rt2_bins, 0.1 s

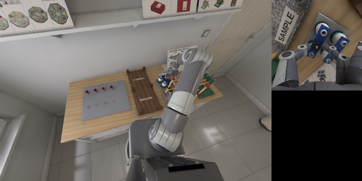R 654 -292 109, 0 0 -100, 72 69 0, 37, tips 0 -31 176, 30 125 157, 0 29 178, -30 125 157. Base. Head -5 57. Camera 10 151 922, 54 -4 -84, -8 -100 0

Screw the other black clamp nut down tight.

0 128 128 128 128 128 128 205 128 130 128 128 128 128 128 126 128 128 128 128 128 128 128 128 128
